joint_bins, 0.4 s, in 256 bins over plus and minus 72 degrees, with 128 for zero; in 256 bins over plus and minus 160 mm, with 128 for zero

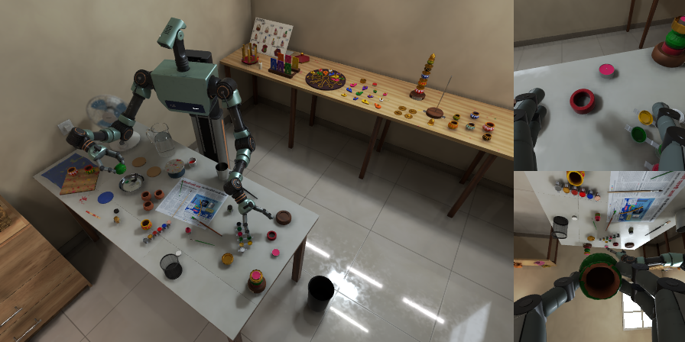R joints 38 21 90 79 -101 -146, 586 -166 342, 16 84 -52, -99 16 -5, 37, tips 0 -27 146, 12 26 146, -12 27 147. L joints 13 21 81 -25 -66 147, 586 537 87, 42 68 -60, 81 -58 -8, 126, tips 0 74 146, 12 -73 147, -12 -73 147. Torso joints 725. Base. Camera 1410 788 1377, -66 -20 -72, -25 97 -3

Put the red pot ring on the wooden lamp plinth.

128 128 128 128 128 128 44 128 128 128 128 128 128 128 128 128 135 131 110 122 134 131 198 128 119 128 128 140 128 128 141 128 128 128 128 128
